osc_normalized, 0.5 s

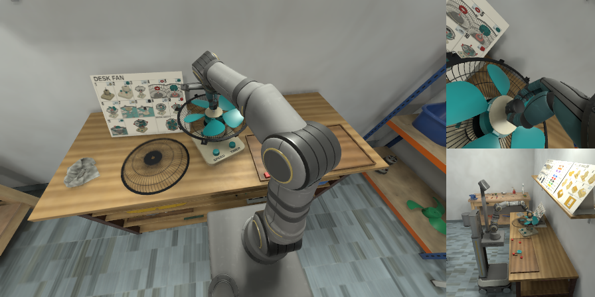R 525 114 236, 0 0 -100, 97 -26 0, 26, tips 14 20 105, 20 57 105, 6 58 105. Base. Head -9 53. Camera 13 148 607, 60 -9 -79, -15 -99 0

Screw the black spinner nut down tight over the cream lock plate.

[0.001, -0.004, -0.066, 0.000, 0.007, 0.000, 0.73, 0.000, 0.000, 0.000, 0.000, 0.000, 0.000, 0.000, 0.000, 0.000, 0.000, 0.000, 0.000, 0.000, 0.000]
